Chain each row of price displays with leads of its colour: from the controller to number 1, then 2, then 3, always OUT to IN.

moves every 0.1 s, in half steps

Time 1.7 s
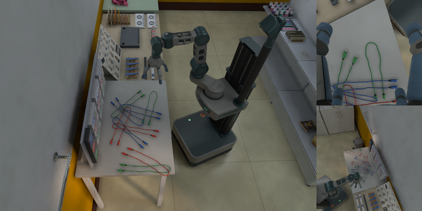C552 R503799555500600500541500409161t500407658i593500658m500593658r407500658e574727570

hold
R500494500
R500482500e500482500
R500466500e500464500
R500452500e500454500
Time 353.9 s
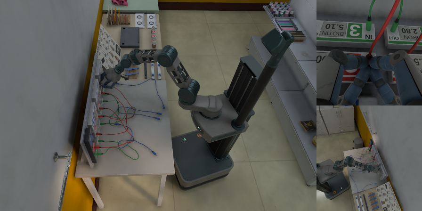C552 R415801527436576491456454423005t500485654i514500655m500509652r492500651e518721511

hold
hold
R492498498
R498498500
R502500500
R506500501
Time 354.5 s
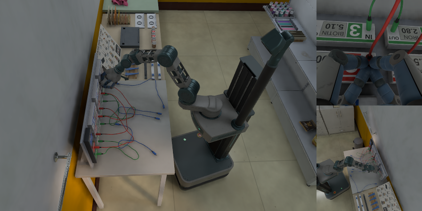C552 R415801527435576491457454423005t500485654i514500655m500509652r492500651e519721511

R508500502
Rt500521487i468500476m500474480r525500481
R506500499498500500500t500524485i465500472m500471477r528500477
Rm500471476
hold
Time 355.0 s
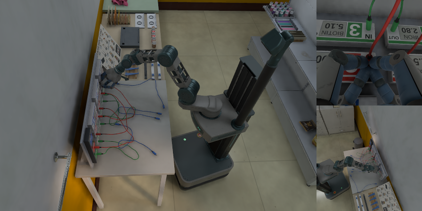C552 R416801527434575491457453423005t500485655i514500655m500509652r492500652e519721512

hold
R504500501
Rt500521486i468500475m500474480r525500480
R502500500t500509494i484500489m500489493r510500493
R502500500500500498500t500495501i504500500m500509503r490500503
Rt500490503i512500503m500516506r483500506
R502498500t500489504i514500504m500515505
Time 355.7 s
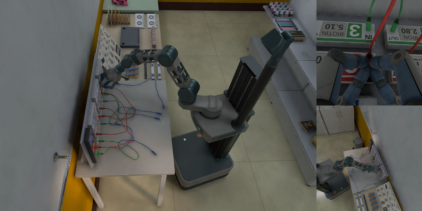C552 R416801527435575491457454423013t500481655i516500655m500514653r488500652e519721512

R500496500t500490504i514500504m500513505r484500506
R502494500t500497501i505500502m500512504r485500506
R508490500i501500500m500512504r484500506
R518482500t500502499i498500499m500512503r484500505
R531476498500498500500m500509502r486500504
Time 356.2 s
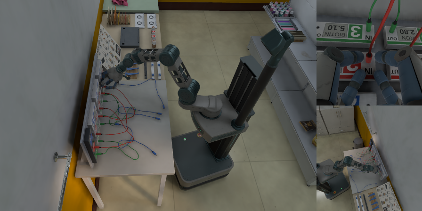C552 R419799527435575491457453423035t500474658i527500658m500528658r475500658e522719511

R548478488500492498500m500501500r489500503
R559484474501482496500m500496499r501500500
R566496451501468496500m500495499r507500498
R570510431501452494500m500496499
R572520411502442492500r506500498
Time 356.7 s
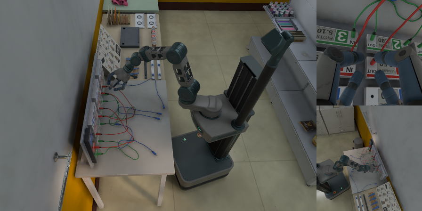C552 R434796517440577478474455414034t500474658i526500657m500527658r471500659e531713510

R572526401504436491500
R574528395504432491500
R574528393504432491500m500499500
R572530393506432491500
R572530393508432493500
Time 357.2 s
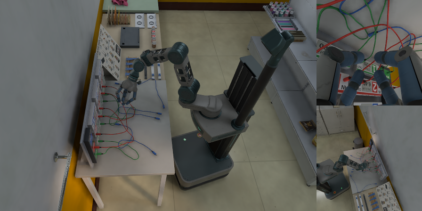C552 R454803490466582454523460411032t500474658i526500657m500526658r474500658e532712508

R572530393507432495500
R572528393507432495500
R572528393509434496500
R572528393509434498500
R574528393508434500500
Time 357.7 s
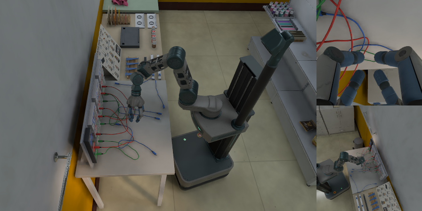C552 R474811462498587450569465437032t500474658i526500657m500525658r474500658e529713498

R572528393510434500500
R572528393510434502500
R573528391510434502500
R569526398507440504500
R561524409505446503500
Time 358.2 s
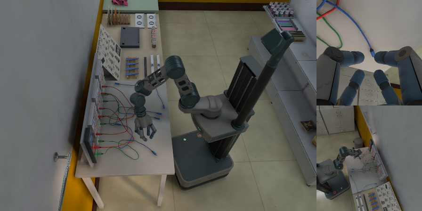C552 R493819435523591464594470484032t500474658i526500657m500525658r474500658e527714479

R550518431505458503500
R533512452503470503500
R518506473502484502500
R506502489
hold
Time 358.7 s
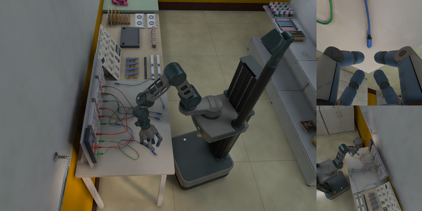C552 R502822423528592473596472506032t500474658i526500657m500525658r474500658e527715470

R500500500498500500500
hold
R500500502500500500500
R500502500500500500500
R502514498495500495500
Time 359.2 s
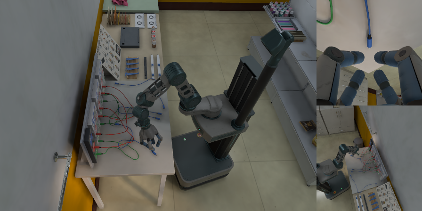C552 R502822423528592473596472506032t500474658i526500657m500525658r474500658e526715470

R504532499488500487500
R504552499482500480500
R505564497476500477500
R504560499481502482500
R502546498488502491500
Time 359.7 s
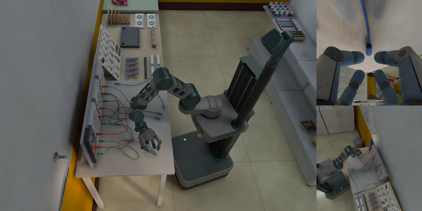C552 R503833422541582461591460511032t500474658i526500657m500525658r474500658e510726471

R502530498
R500522500
R500514500
hold
Ri501500501
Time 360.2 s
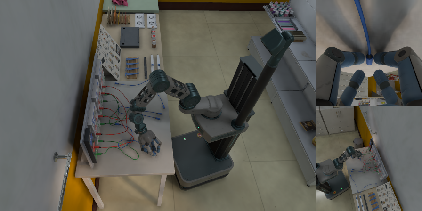C552 R503839422543580458590458512030t500476657i524500657m500525658r474500658e507730471

Rt500498501
Rt500504501i497500501m500494500r506500500
Rt500508501i493500501m500491500r510500500
Rt500510496i484500493m500482492r518500492
Rt500521487i468500480m500466479r533500479
Rt500526483i462500473m500463473r536500473
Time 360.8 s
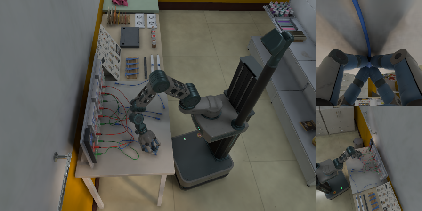C552 R503840422543580458590458512006t500484655i516500655m500509652r491500652e507730471

Rt500519490i471500482m500478486r522500486
Rt500512494i480500489m500487493r513500493
Rt500511496i482500491m500489495r511500495
Rt500511495m500488494
Ri481500490m500488493
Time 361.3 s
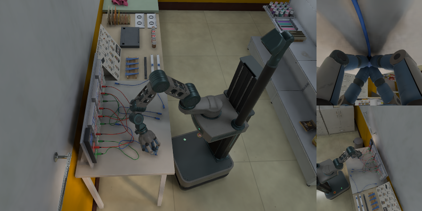C552 R504840422543580458590458512006t500484656i516500656m500509654r490500653e507730471

hold
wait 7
Re497508512
hold
R499500504e500512520
Re501514523
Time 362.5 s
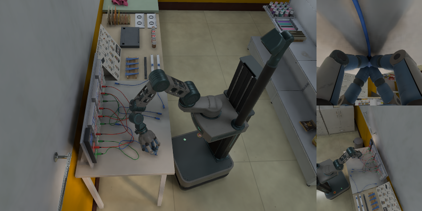C552 R503840422543580459590458512006t500484656i516500656m500509654r490500653e507731473

Re502514521
Re503514517
R500496498
R500492500
R499478504500504500500
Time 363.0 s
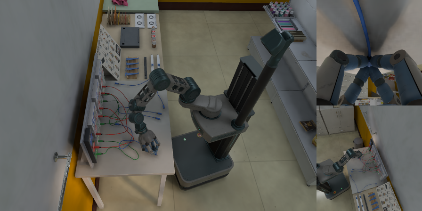C552 R503839422543580458590458512006t500484656i516500656m500509654r490500653e508733477

R498460508500510498500
R499438512498520498500
R499420516498530498500
R502410521498542500500
R504404521496550499500e586438567
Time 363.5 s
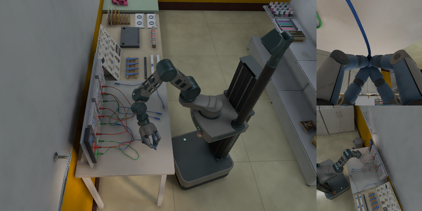C552 R503822425533580449590457492006t500484656i516500656m500509654r490500653e519721486

R508402522495556497500
R507402524495560497500
R510404521496564499500
R510406521496566499500t500515492i476500486m500483489r517500489
R510404521494566499500t500518490i472500483m500479486r521500486
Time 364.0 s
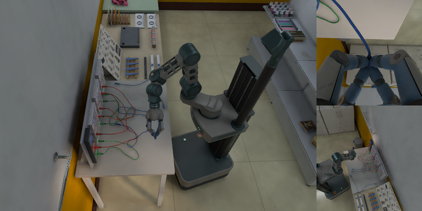C552 R504797431501577436572455447006t500485656i516500656m500509654r491500653e551708503

R508404520494566501500t500520487i469500478m500476482r524500482
R510406519493566503500t500523486i465500475m500472479r528500479
R511406517493566503500t500525483i462500470m500469474r531500475
R507408514493564505500t500525483i462500470m500468473r532500474e591574561
R504416511492558507500e553590550
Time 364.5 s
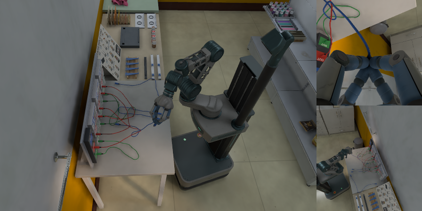C552 R505772436462572442532452418003t500486655i514500655m500508653r492500653e585717519

R504422509492554507500e524602523
R505428507492550507500e524598474
R507432506495546505500e543568425
R509432504496546507500e562530391
R509428506496550507500e575490371
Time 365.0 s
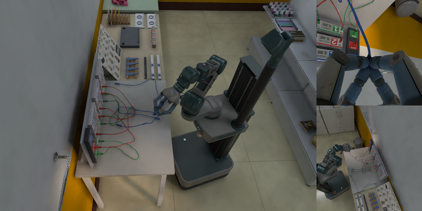C552 R506753439436566460498447416003t500486655i513500655m500508653r492500653e595736511

R509424508498554510500e578460365
R509424508500554510500e573438368
R507428508500552510500e565430377
R503442507500540508500e543440405
R501462506501528506500
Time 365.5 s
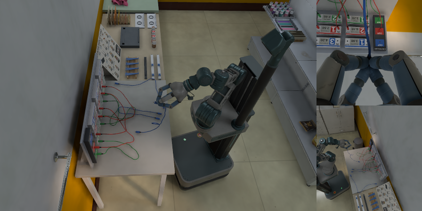C552 R508736442421560488468443424003t500486655i513500655m500508653r492500653e611723481

R497480503501514504500
hold
hold
R500500500
hold
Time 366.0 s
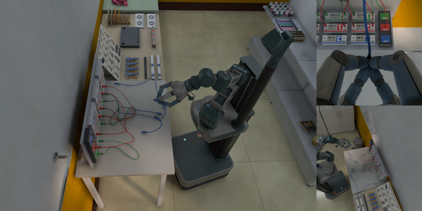C552 R507733442419558496463443427003t500486655i513500655m500508653r492500653e612721478

hold
hold
hold
hold
hold
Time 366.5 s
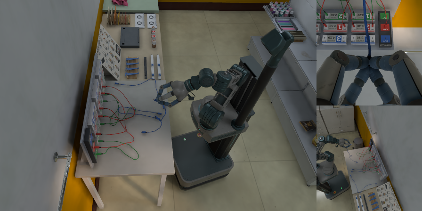C552 R507733442419558495463443427003t500486655i513500655m500508653r492500653e612721478

hold
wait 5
R496496499
R489490496500496502500
R481482494499492504500
R473474494499486504500
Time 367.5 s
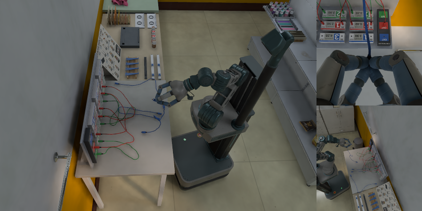C552 R505731441418557493465442426003t500486655i513500655m500508653r492500653e611721478

R470466496499482506500e484508509
R473462500498480508500e487512512
R480456508498480508500e488518520
R486456516498480508500e484522529
R495460523498480508500e484526537
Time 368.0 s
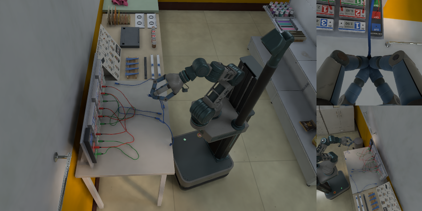C552 R499721442418553479482440422004t500486655i513500655m500508653r492500653e606724481

R504462529496480507500e486528546
R511464535496482507500e486526554
R514468538496484507500e487524563
R520472539496484507500e488524567
R526478540497486505500
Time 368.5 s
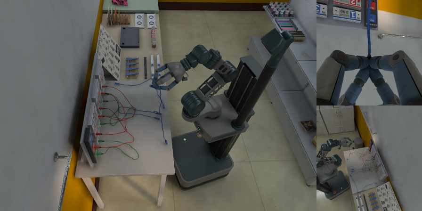C552 R502711450419546465498437422004t500486655i513500655m500508653r492500653e603730495

R528482543497490503500
R529484537497490503500
R526488530499492504500
R521494527499496504500e508512530
R515496517500498502500e510508521
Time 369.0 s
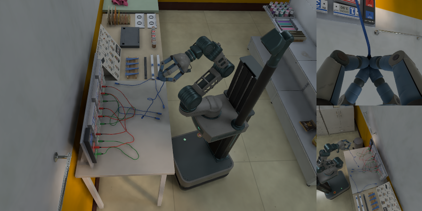C552 R509708459420542458506436423004t500486655i513500655m500508653r492500653e603735508

Re506500509
hold
hold
R500500498
hold
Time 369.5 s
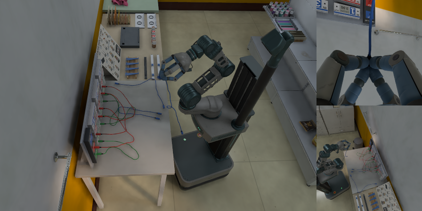C552 R510708460420542458507436423004t500486655i513500655m500508653r492500653e603735510

hold
hold
hold
hold
hold
